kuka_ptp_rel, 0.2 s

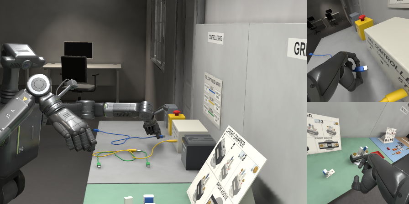R joints 90 71 -41 117 72 -104 73, 449 -357 1124, 20 23 -95, 84 -54 5, 14, tips 17 26 106, 17 68 108, 6 43 75, -10 40 66, -21 39 60. L joints 74 72 -65 72 39 -85 111, 506 685 900, 31 13 -94, 26 -96 -5, 4, tips 18 -33 106, 24 -59 109, 6 -45 63, -10 -43 56, -22 -42 51. Torso joints 224. Base. Camera 835 -1508 1484, -16 97 -17, 99 17 2

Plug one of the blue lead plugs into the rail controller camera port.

R: GRIP(14.7)
L: PTP_REL {A1 0.09, A2 -0.41, A3 0.01, A4 -0.59, A5 -0.16, A6 0.13, A7 -0.16}
L: GRIP(0.0)
L: SET_thumb({thumb_x -0.3, thumb_y 7.9, thumb_z 4.2})
L: SET_index({index_x -1.8, index_y -7.2, index_z 4.3})
